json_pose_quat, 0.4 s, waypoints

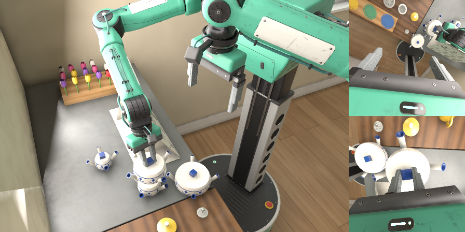R 573 -24 1012, 2 26 -97, 100 -9 0, 24. L 541 179 1419, 1 -1 -100, 0 -100 1, 110. Base. Camera 980 517 1862, -50 -52 -69, -73 68 2
{"right": {"position": [0.573, -0.024, 1.012], "rotation": [0.089, -0.732, -0.669, -0.097], "gripper": 0.024}, "left": {"position": [0.541, 0.179, 1.419], "rotation": [0.003, 1.000, 0.000, 0.003], "gripper": 0.110}, "base": [0.000, 0.000, 0.000]}

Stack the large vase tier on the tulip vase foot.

{"right": {"position": [0.486, 0.015, 1.002], "rotation": [0.095, -0.705, -0.697, -0.092], "gripper": 0.000}, "left": {"rotation": [-0.001, 1.000, 0.000, -0.001]}}
